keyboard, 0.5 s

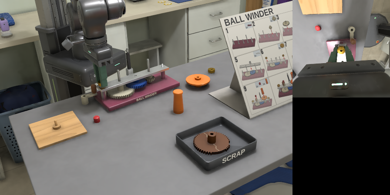R -176 459 956, 0 100 0, -53 0 85, 24. Camera 543, -3 48 87, 100 7 0

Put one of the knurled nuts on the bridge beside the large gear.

> e60 x24
